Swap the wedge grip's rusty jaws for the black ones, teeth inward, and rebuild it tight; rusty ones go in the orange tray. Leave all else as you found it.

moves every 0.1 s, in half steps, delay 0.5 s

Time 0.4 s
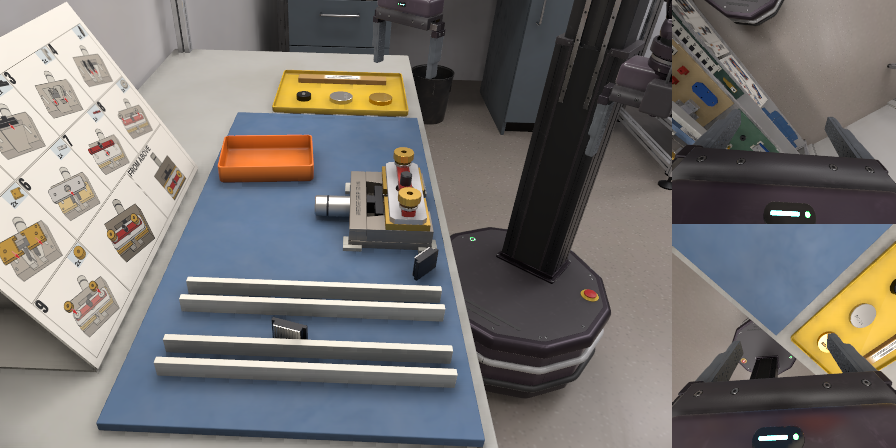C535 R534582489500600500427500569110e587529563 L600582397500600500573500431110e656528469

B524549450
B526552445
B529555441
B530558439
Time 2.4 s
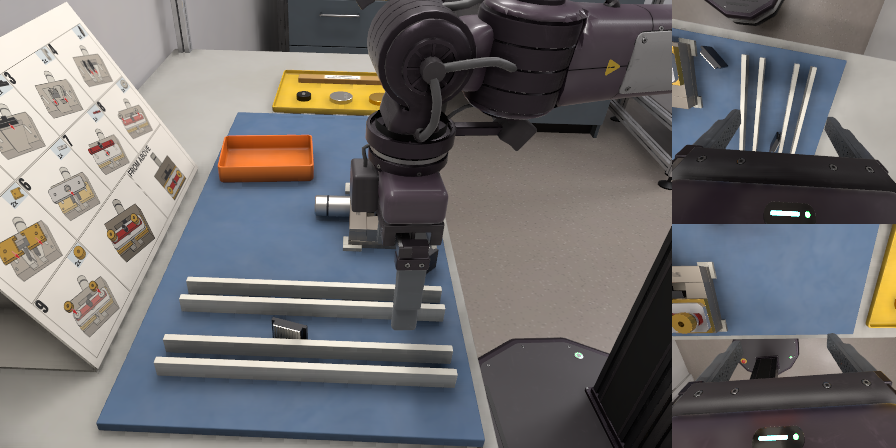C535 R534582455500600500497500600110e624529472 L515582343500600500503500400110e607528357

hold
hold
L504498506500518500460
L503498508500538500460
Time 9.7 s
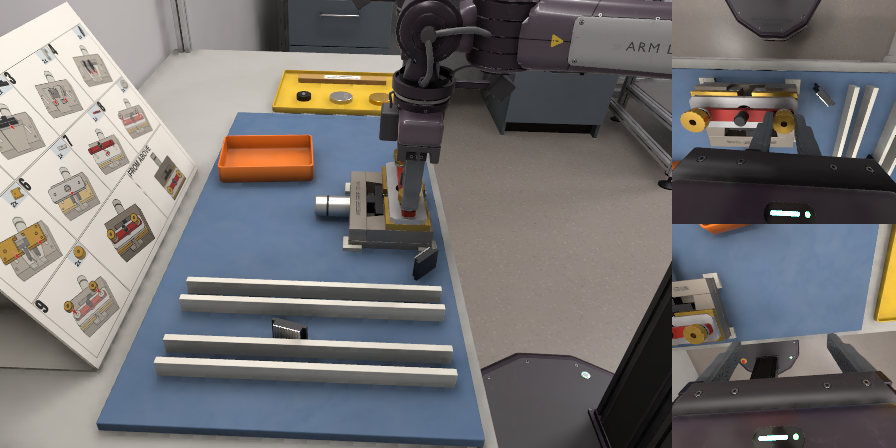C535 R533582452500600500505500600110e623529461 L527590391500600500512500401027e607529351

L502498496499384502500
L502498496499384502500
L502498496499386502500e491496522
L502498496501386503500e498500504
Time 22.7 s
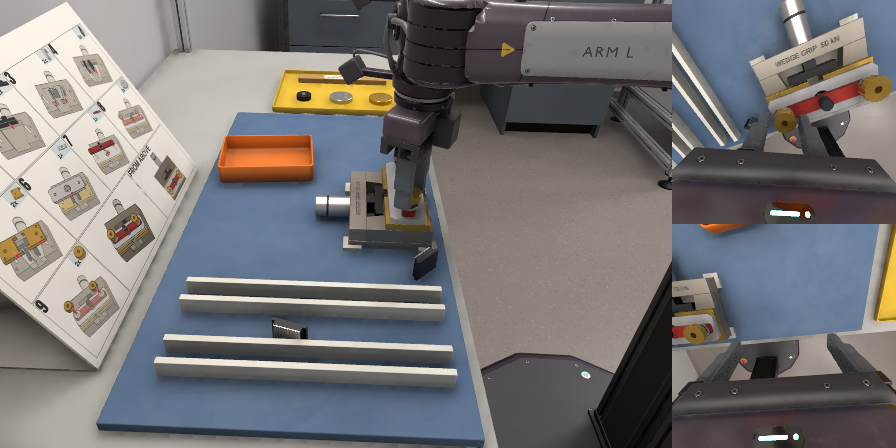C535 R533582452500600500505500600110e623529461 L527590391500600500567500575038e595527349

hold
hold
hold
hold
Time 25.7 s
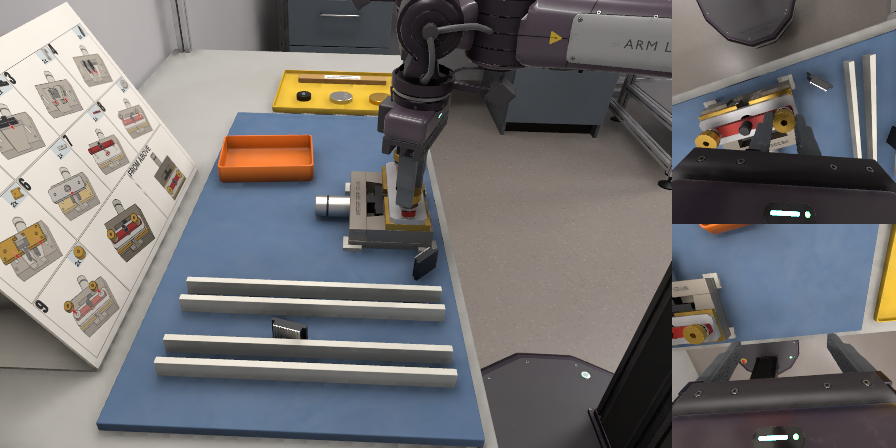C535 R533582452500600500505500600110e623529461 L527590391500600500479500402027e606529352

L503498499500386500500e487496525
L503498499499386502500e495498511
L503498499501386503500e500500506
L503498499502384501500e499500502
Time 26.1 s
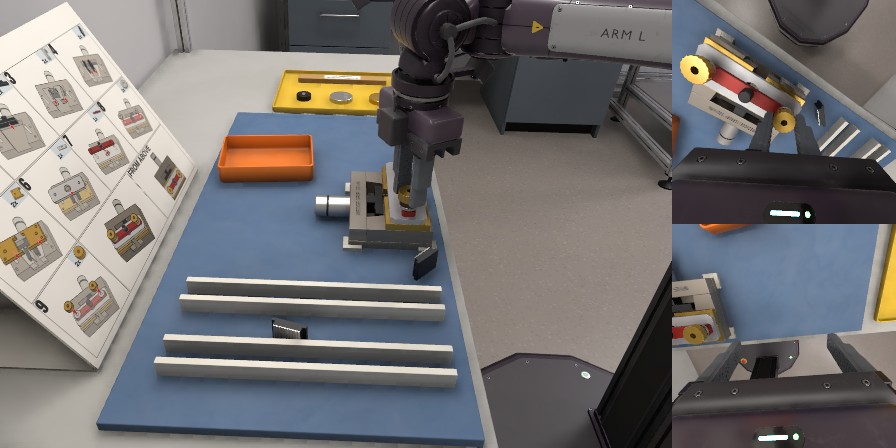C535 R533582452500600500505500600110e623529461 L527590391500600500563500423027e602528356

L503498499499384502500e500500500
L502498501499386502500e500498504
L500498500501390503500e501500503
L500498500499414502500
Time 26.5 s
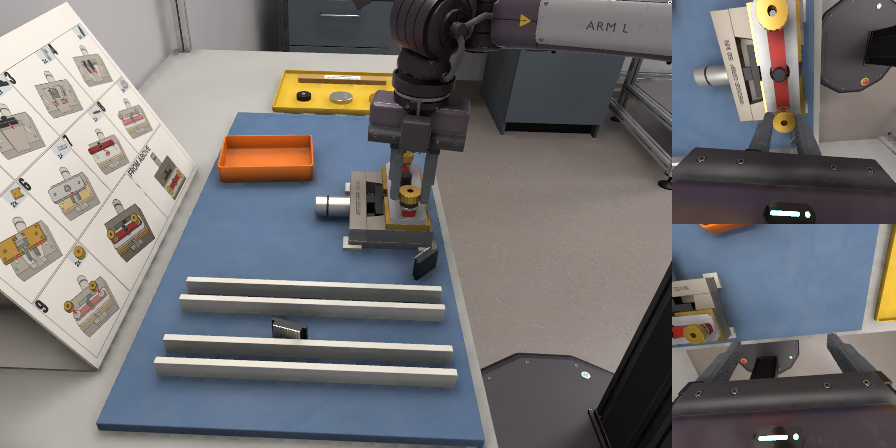C535 R533582452500600500505500600110e623529461 L527590391500600500600500500027e601527359

L501498498499444502511e498500504
L501498498499472502500
L501498498499492502500
hold
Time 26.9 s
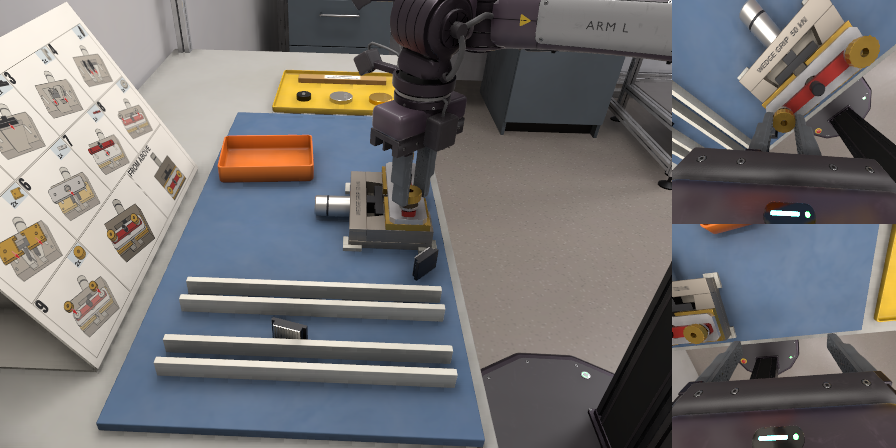C535 R533582452500600500505500600110e623529461 L527590391500600500571500570027e601527359

hold
hold
hold
hold
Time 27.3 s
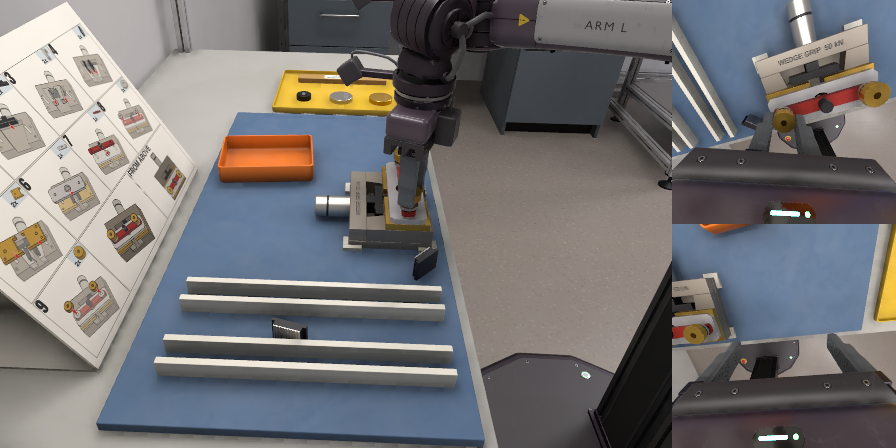C535 R533582452500600500505500600110e623529461 L527590391500600500541500591027e601527360

L503500499500502500500
L503500499500520500500
L502498501500542500500
L503498499500574500500
L501498498500602500500
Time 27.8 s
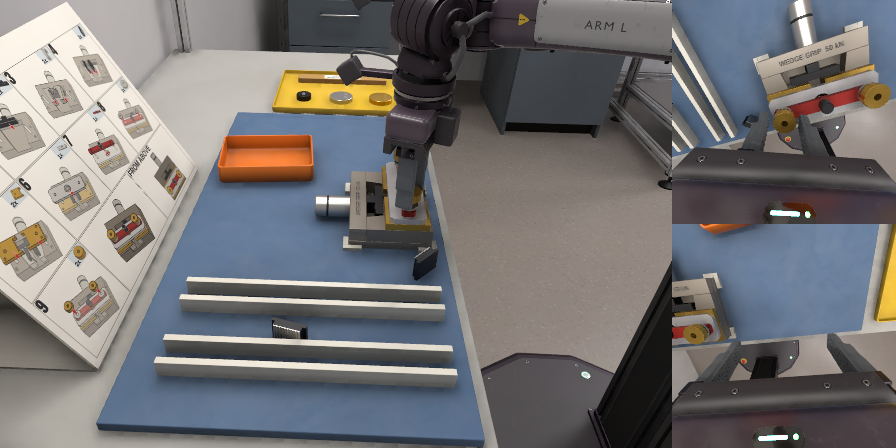C535 R533582452500600500505500600110e623529461 L527589391500600500541501591038e601527360

L501498498500614500500
L503498499500614500500
L503500499500614500500
L502498501501614498500
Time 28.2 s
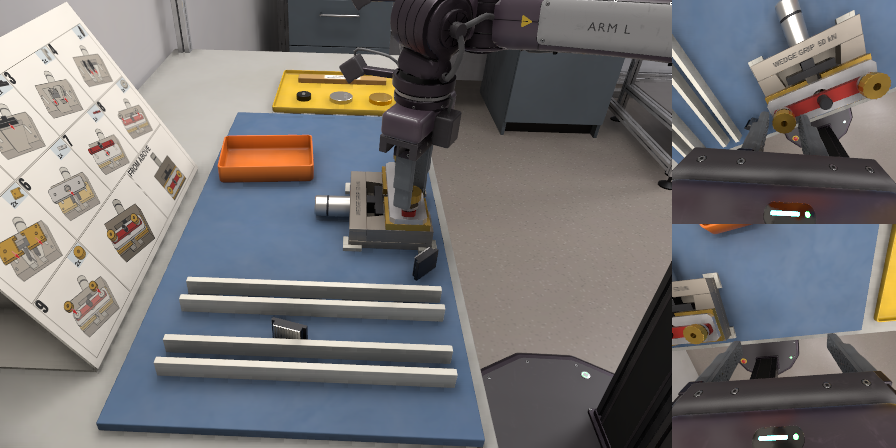C535 R533582452500600500505500600110e623529461 L527590391500600499562501579038e602528357

L503498499501614498500
L501500498502614501500
L500498500502614501500
L503498499500614500500
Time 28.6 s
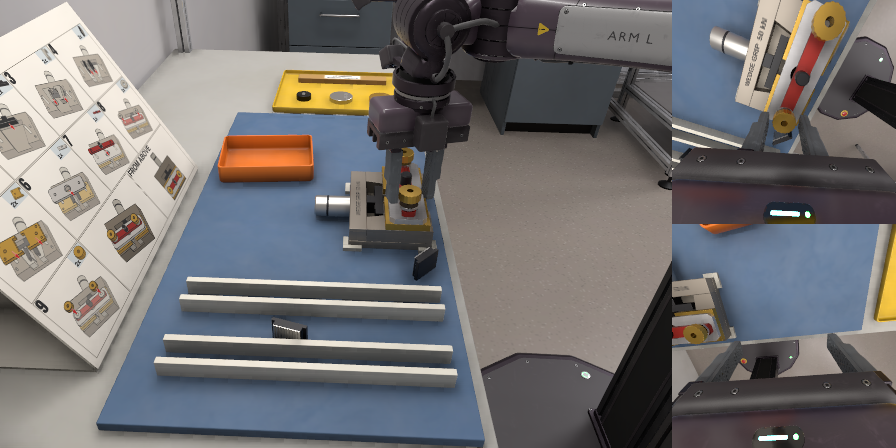C535 R533582452500600500505500600110e623529461 L527590391500600499600501503038e605529352

L503500499500614500500
L502500501500614500500
L502498501500616500500
L501498498500614500500
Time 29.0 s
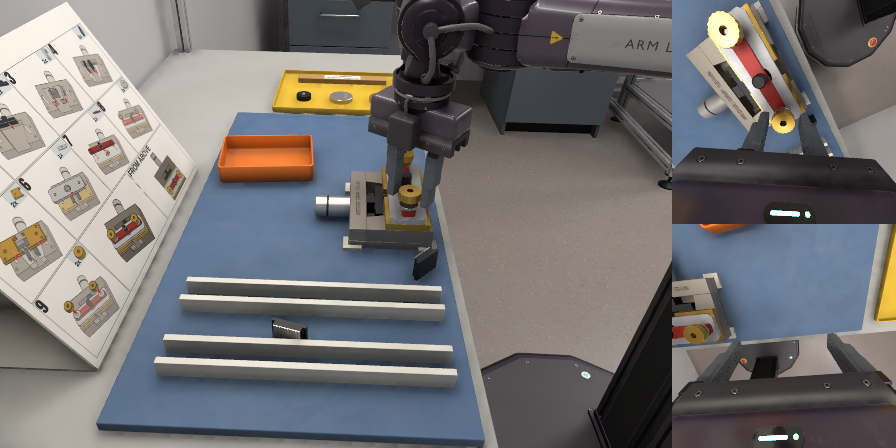C535 R533582452500600500505500600110e623529461 L527590391499600500565500424038e607529350

L503498499498614499500
L502498501498614499500
L503500499500614500500
L502498501501614498500
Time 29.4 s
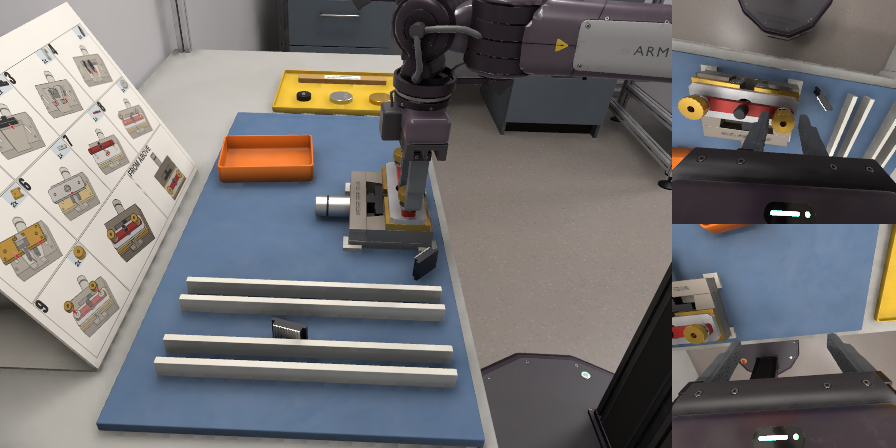C535 R533582452500600500505500600110e623529461 L527590391499600500482500402038e608529349

L502498501500614500500
L502500501500616500500e464496502
L501498498498616499500
L501498498500614500500
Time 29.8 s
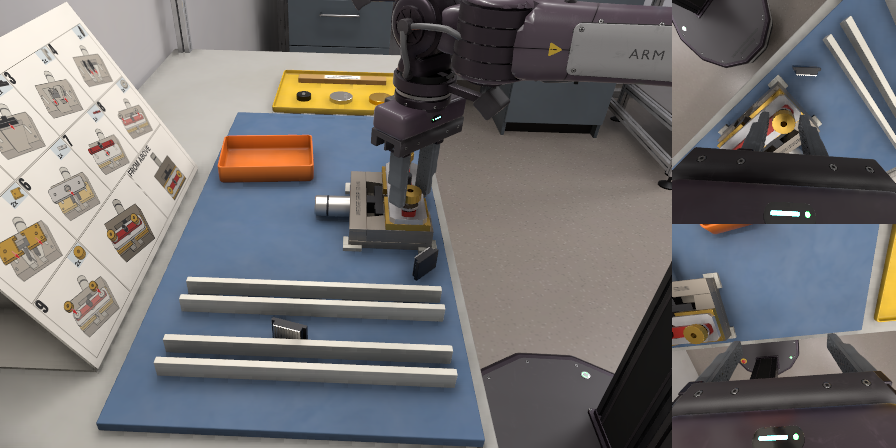C535 R533582452500600500505500600110e623529461 L527590391500600499418499443038e606529349

L503500499501614498500e477494497
L504500500499614497500e488496502
L504498502500614500500e495498502
L503498499500614500500e496500500
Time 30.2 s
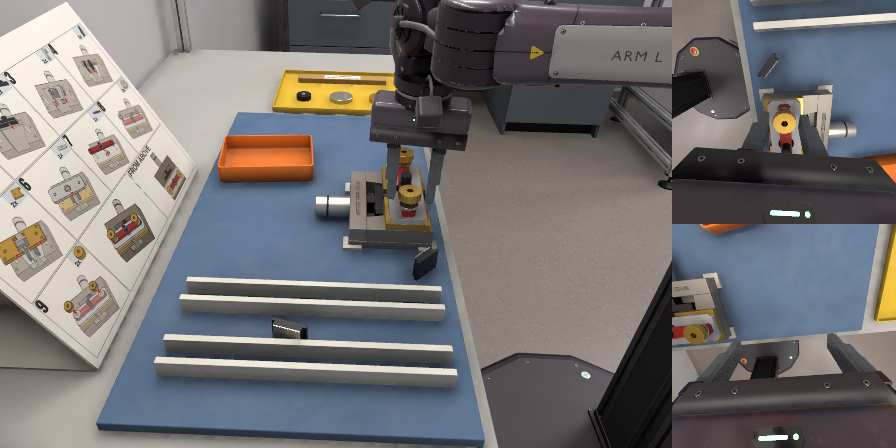C535 R533582452500600500505500600110e623529461 L527590391499600500408500540038e598528350

L503498499500614500500e497500501
L500498500500616500500e499500502
L501500498500616500500e494498498
L503498499500610500500e486496496
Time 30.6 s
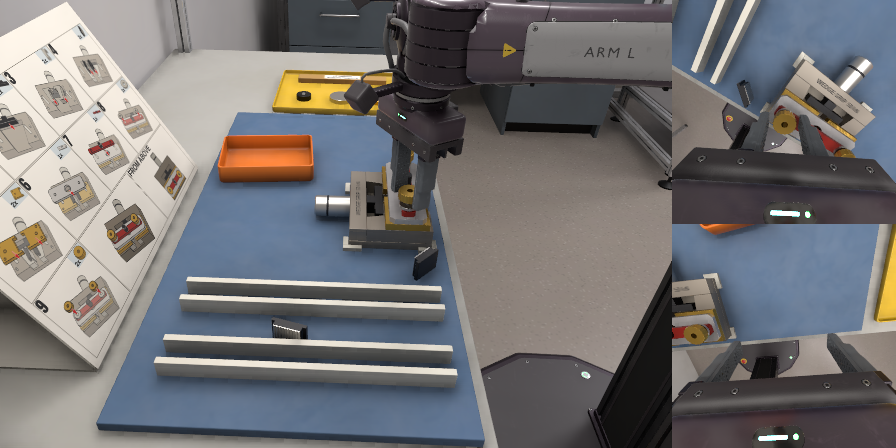C535 R533582452500600500505500600110e623529461 L527590391500600500473500596038e596527349

L503498499500586500500e484496496
L503500499500556500462
L502498501500528500500
hold
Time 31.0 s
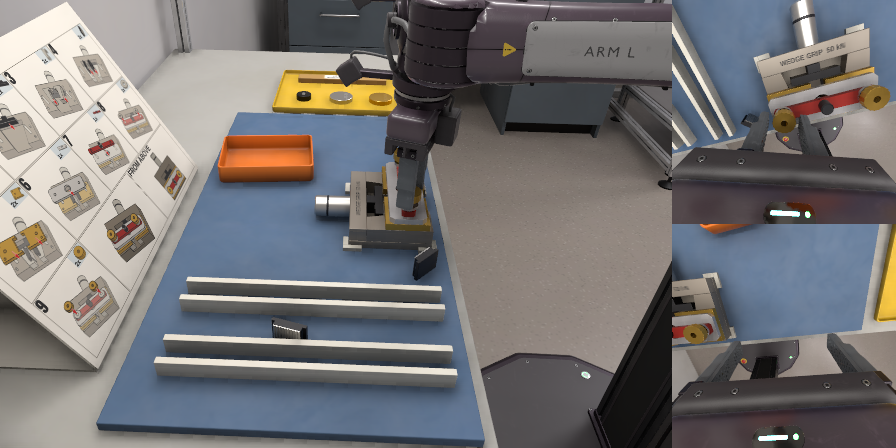C535 R533582452500600500505500600110e623529461 L527590391500600500549500587038e596528350

hold
hold
hold
hold
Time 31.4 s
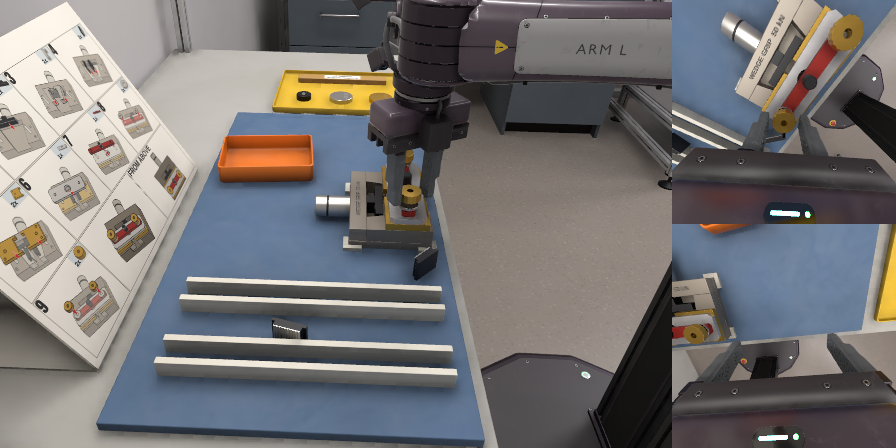C535 R533582452500600500505500600110e623529461 L527590391500600500593500537038e593527348

hold
L503500499500464500500
L501500498500426500500
L501500498500404500500
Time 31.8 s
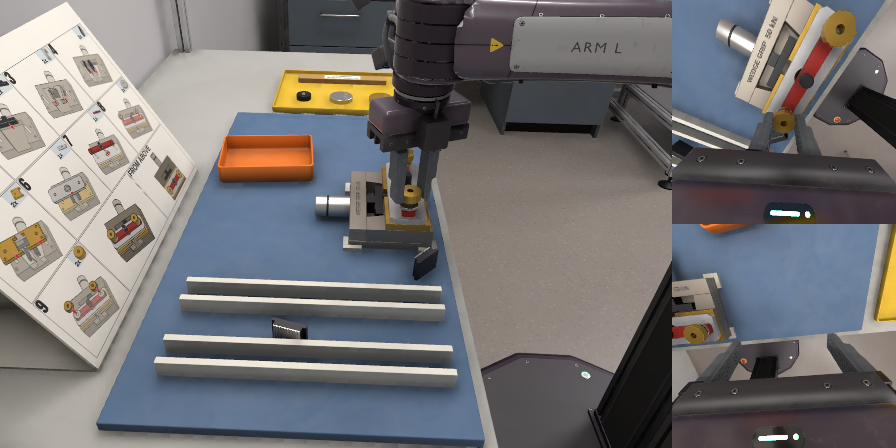C535 R533582452500600500505500600110e623529461 L527589391500600500593500536027e593527349

L501500498499390502500
L501500498499384502500
L501500498500384500500
L501498498500384500500
L501498498499384502500
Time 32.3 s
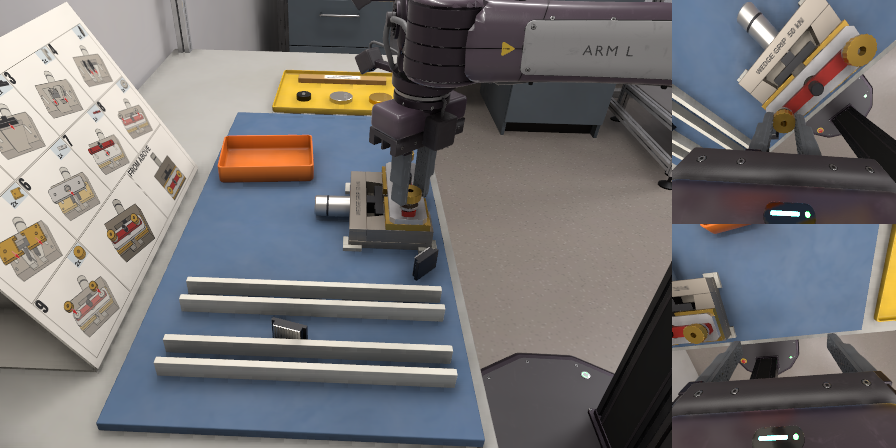C535 R533582452500600500505500600110e623529461 L527589391500600500574500567027e595527350

L501498498499384502500
L501498498500384500500
L501498498500386500500
L501498498499386502500
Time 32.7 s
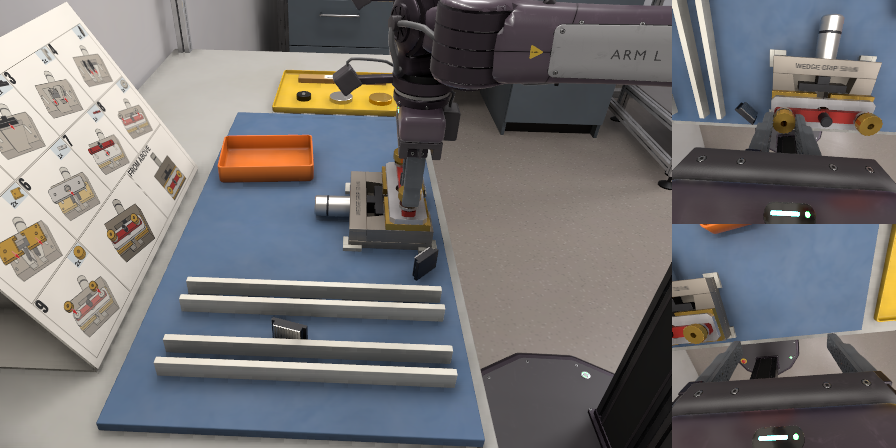C535 R533582452500600500505500600110e623529461 L527589391500600500484500599027e603529350

L501498498499386502500
L501498498499386502500
L501498498499386502500
L501498498499384502500
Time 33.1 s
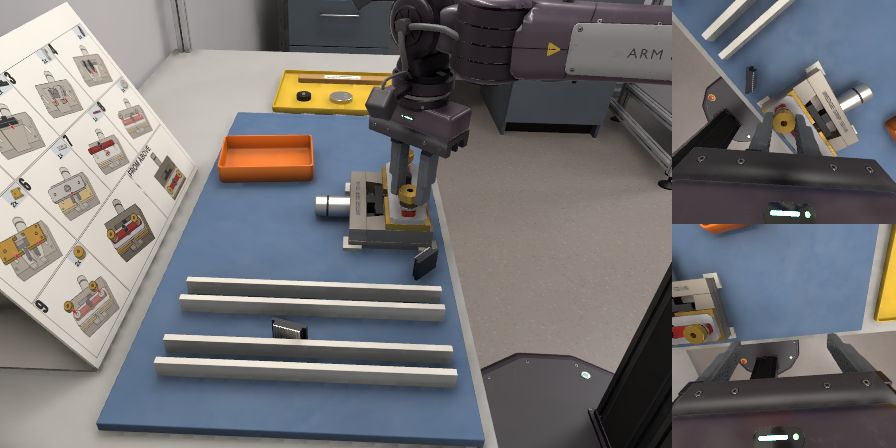C535 R533582452500600500505500600110e623529461 L527589391500600500413500549027e607529350

L501498498499384502500
L501498498499386502500
L501498498499386502500e486500513
L501496498499386502500
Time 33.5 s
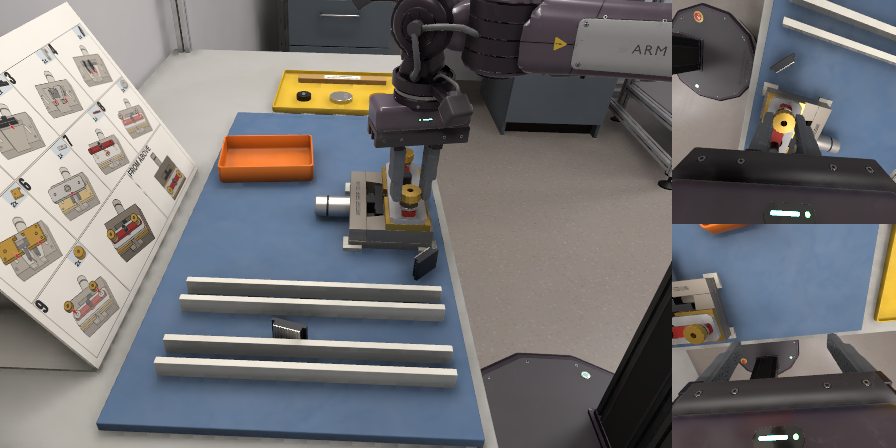C535 R533582452500600500505500600110e623529461 L527589391500600500407500463027e607529350

L501496498499386502500
L501496498499386502500
L501496498499384502500
L501496498499384502500
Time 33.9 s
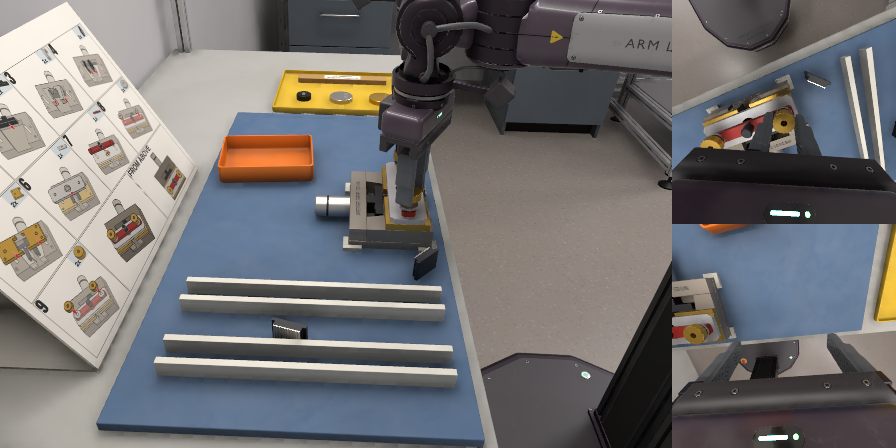C535 R533582452500600500505500600110e623529461 L527589391500600500461500408027e607529351

L501496498499386502500
L503496499499386502500e490496513
L503494499501386503500e497500503
L503494499501388503500e496500498
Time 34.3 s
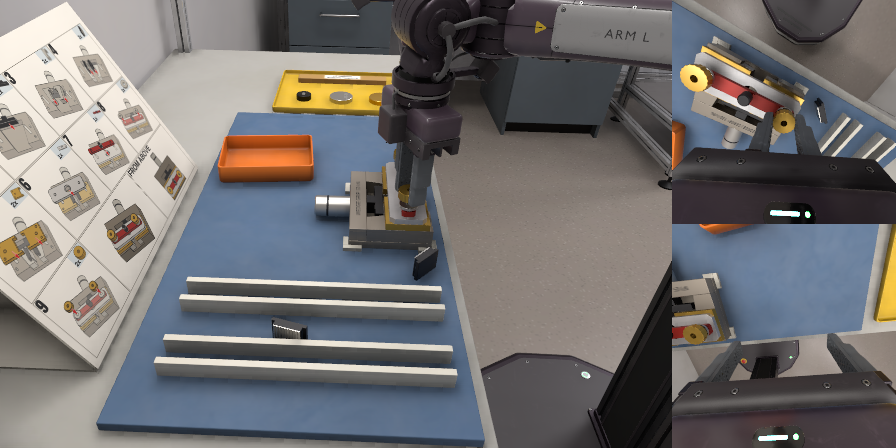C535 R533582452500600500505500600110e623529461 L527589391500600500557500418027e603528355

L503498499500398500500e496500498
L501498498500416500500e498498499
L501498498500452500500
L503498499
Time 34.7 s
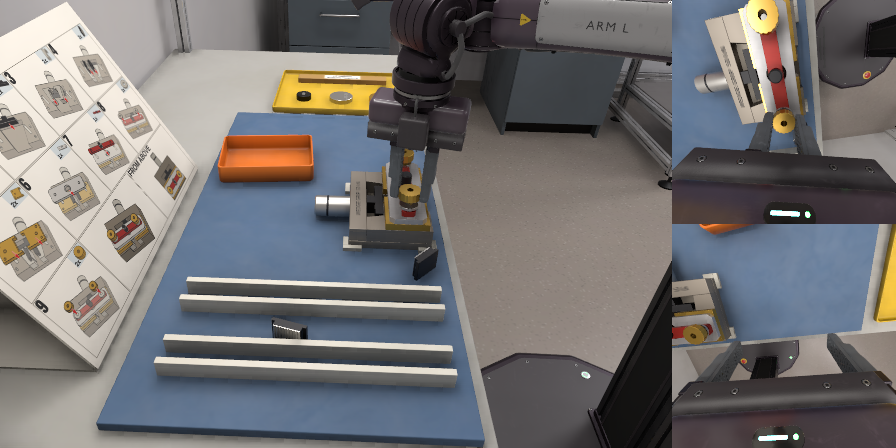C535 R533582452500600500505500600110e623529461 L527589391499600500600500492027e601528358

hold
L503498499502500501500
L503498499
L502498501500500500500
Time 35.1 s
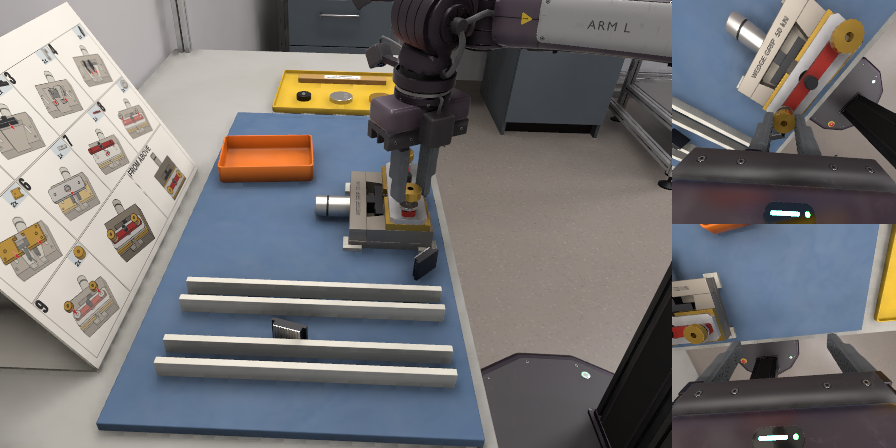C535 R533582452500600500505500600110e623529461 L527589391500600499586501551027e600528358

hold
L503496499
L503484499
R503498499500502500460 L502474496500504500500
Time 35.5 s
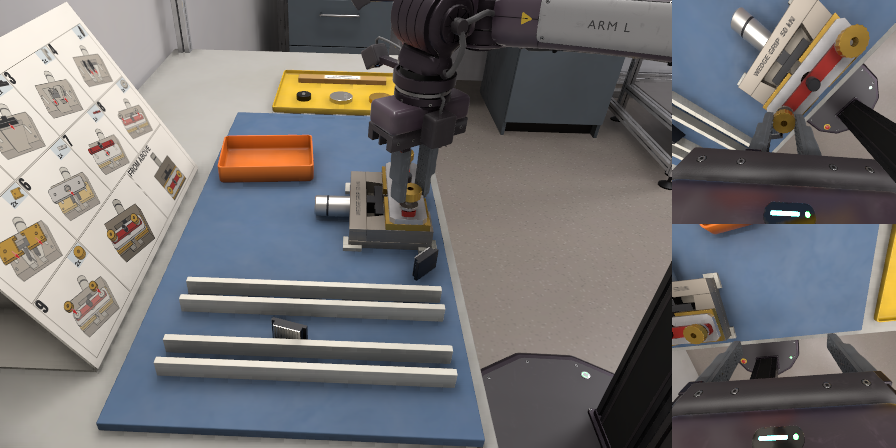C535 R533582452500600500505500600110e623529461 L527588391500600500586500551027e601528358

R502498494500516500460 L503476482500524500500
R500498489499534502460 L506484470500548500500
R500496485500558500500 L507494462500572500500
R501496483500580500500 L508502460500590500500
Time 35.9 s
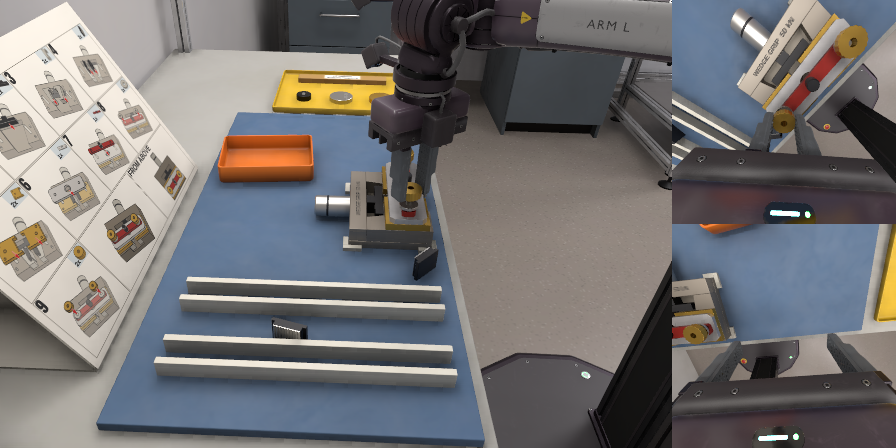C535 R533582452500600500505500600110e623529461 L527588391500600500586500551027e600528358

R500498480500592500460 L508506460500594500500
R500498480500596500461 L506508459500596500500
R501496483500584500500 L507512457500600500500
R501496483500564500500 L508512456500604500500
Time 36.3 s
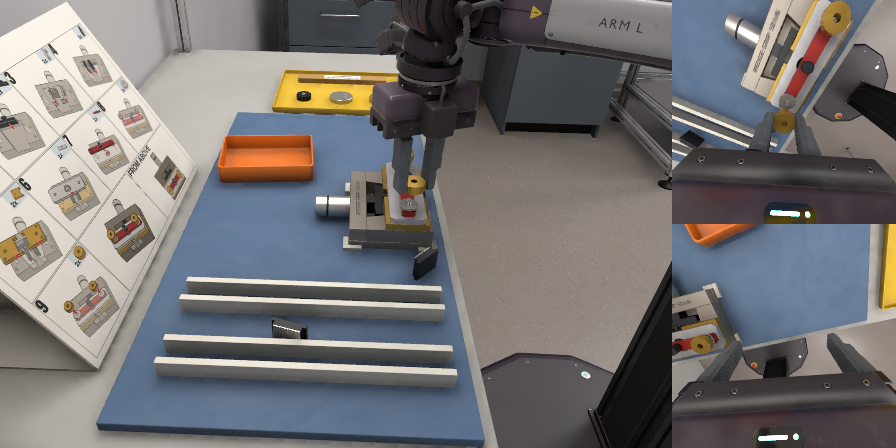C535 R533582450500600500532500595096e623529461 L527584386500600500598501518027e601528348

R498496473500540500500 L508512456500606500500
R496494457500518500500 L508512456499608502500
R495492430 L510512456497608501500
R490492411 L507510457498606499500
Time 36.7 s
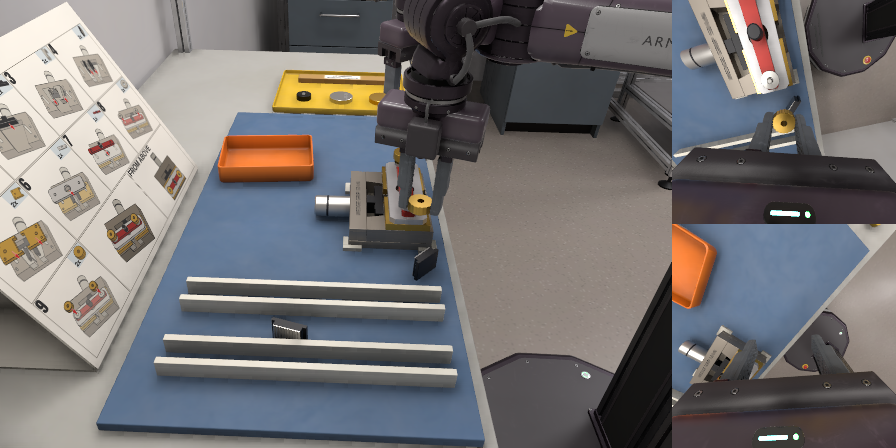C535 R532582446500600500585500553059e620529464 L528586376500600500584500446027e610529346

R491498414 L505510457500604500500
R492506427 L507512457500604500500
R498514454 L508512460500602500500
R501518477 L509514463498600499500
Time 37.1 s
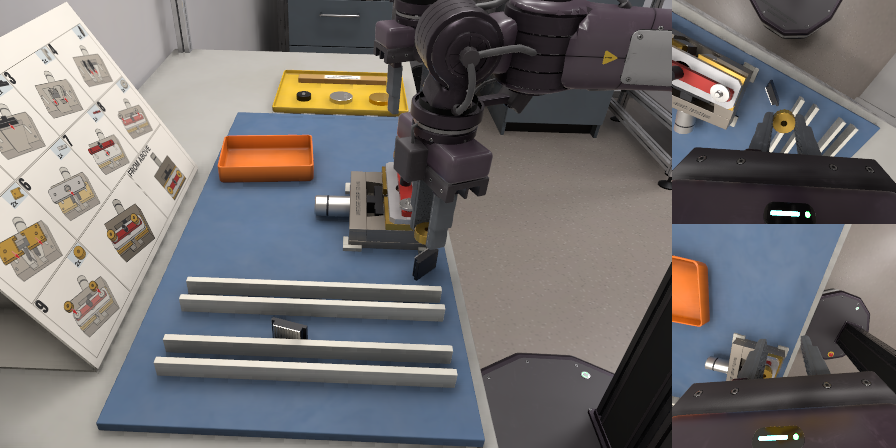C535 R531581436500600500594500535042e615529463 L530589366499600500516500401027e618529346

R503512493 L509518465498602499500
L506520466500602500500
R501500503 L505524472500588500500
L505528478500570500500
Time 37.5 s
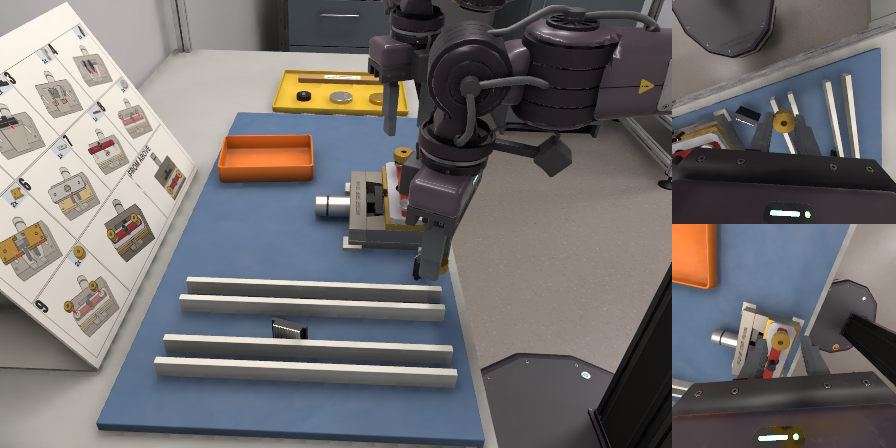C535 R528582420500600500594500535042e608528458 L530592357500600500440500420027e621529347

L503534488500544500500
L502538494500520500500
L503530499500508500500
L502518501
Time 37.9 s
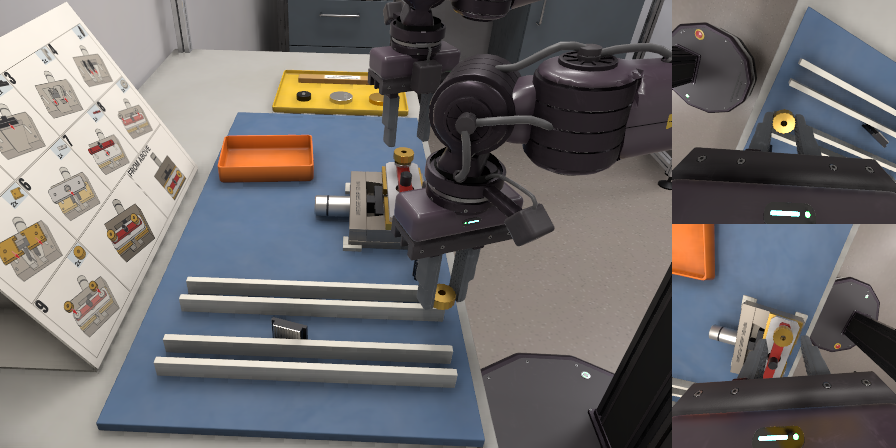C535 R528584419500600500594500535042e608528457 L532597349500600500402500483027e619529344

hold
L502500501
hold
hold
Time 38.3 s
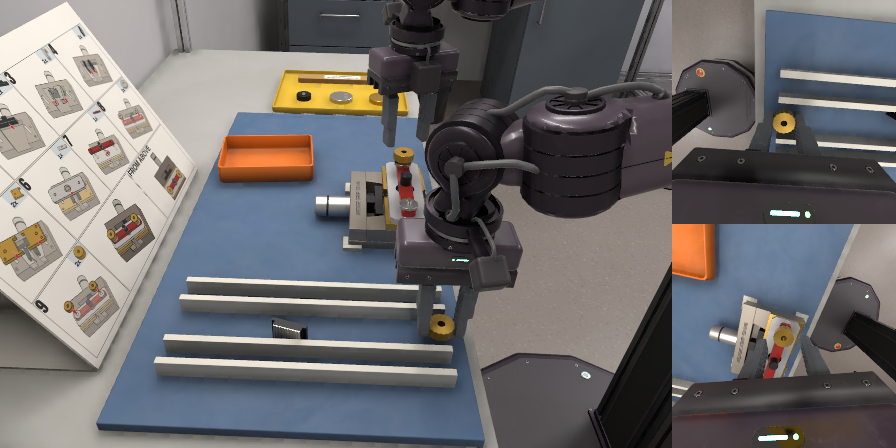C535 R528584419500600500594500535042e608528457 L532605347500600500400500505027e617528339

R500516500
R500532500500502500500
R502532501
R502522501499500502460 L502500501499500502515
R502510501499500502460
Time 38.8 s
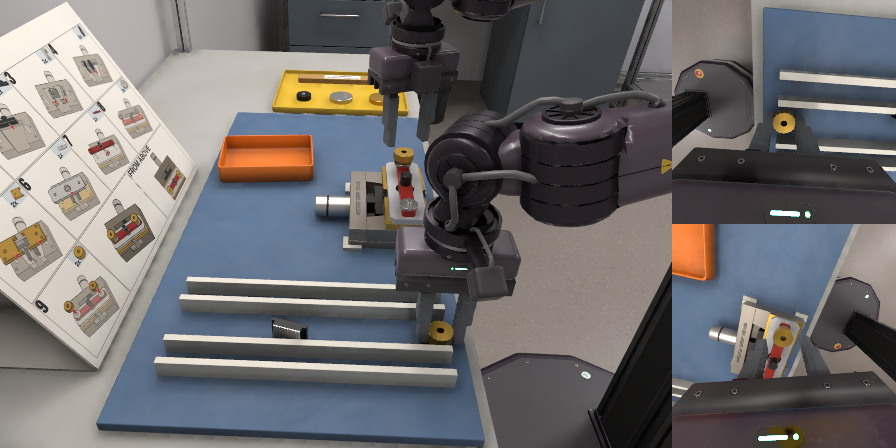C535 R528584419500600500594500535042e608528457 L532606347500600500400500505027e617528338

R502502501500500500460 L502500501500500500500
hold
R502498501500500500464
hold
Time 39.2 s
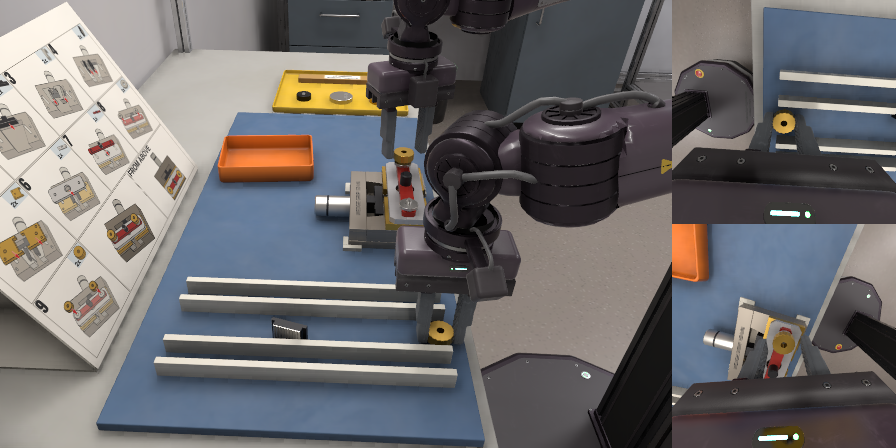C535 R528589419500600500594500535042e609528454 L532606347500600500400500505027e617528338

R502498501499494502500
R502498501499466502500
R502496501500432500500
R502496501500406500500
